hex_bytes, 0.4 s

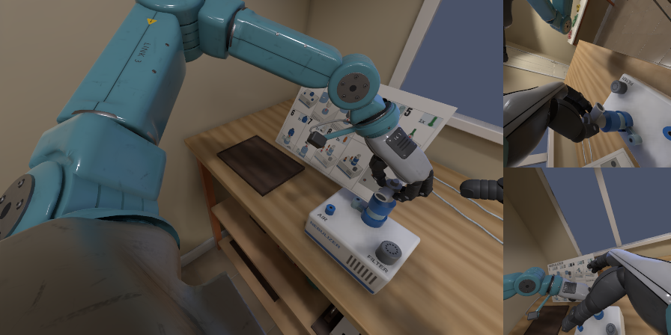R 239 132 152, -47 42 78, 84 -4 53, 96, tips 15 -12 123, 21 106 124, 4 106 125. L 265 303 280, 32 91 25, -62 1 78, 19, tips 15 -29 124, 23 -62 125, 5 -64 125. Base. Head 53 42. Camera 494, 0 67 74, 100 0 0

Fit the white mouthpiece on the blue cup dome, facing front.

8008008008008008000008008008008008008008008008007E18047AA800800800F51800800800800800800800800800800800800800800
